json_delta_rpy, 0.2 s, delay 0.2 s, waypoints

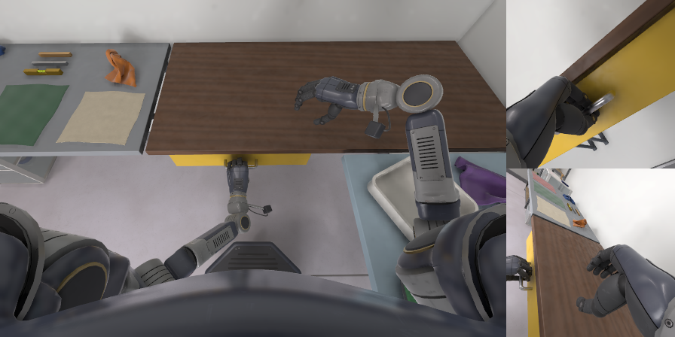R 480 -149 983, 21 33 -92, 49 78 39, 50, tips 15 14 124, 21 79 125, 4 80 125, -13 80 122, -28 82 109. L 475 38 702, 84 1 -55, -55 1 -84, 0, tips 13 -43 123, 20 -48 124, 4 -47 122, -12 -46 120, -27 -56 108. Base. Head 0 63. Camera 92 0 1414, 45 0 -89, 0 -100 0

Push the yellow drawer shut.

{"right": {"position": {"x": 1.7, "y": -0.8, "z": -1.0}, "rotation": {"roll": 0.0, "pitch": 0.0, "yaw": 0.5}, "grip": 0.53, "thumb": {"thumb_x": 0.5, "thumb_y": 0.1, "thumb_z": 0.3}, "index": {"index_x": -0.7, "index_y": -0.3, "index_z": -0.1}, "middle": {"middle_x": 0.0, "middle_y": 0.1, "middle_z": 0.0}, "ring": {"ring_x": 0.0, "ring_y": -0.2, "ring_z": 0.0}, "little": {"little_x": 0.0, "little_y": -0.3, "little_z": 0.1}}, "left": {"position": {"x": 1.0, "y": -0.4, "z": -0.9}, "rotation": {"roll": -0.4, "pitch": 0.1, "yaw": 0.2}, "thumb": {"thumb_x": 6.6, "thumb_y": -30.6, "thumb_z": -16.8}, "index": {"index_x": -1.5, "index_y": 15.6, "index_z": -8.5}, "middle": {"middle_x": 0.7, "middle_y": 2.0, "middle_z": -1.6}, "ring": {"ring_x": 0.0, "ring_y": 0.2, "ring_z": -0.1}, "little": {"little_x": 0.0, "little_y": -0.1, "little_z": 0.0}}, "head": {"pan": -0.1, "tilt": 0.0}}
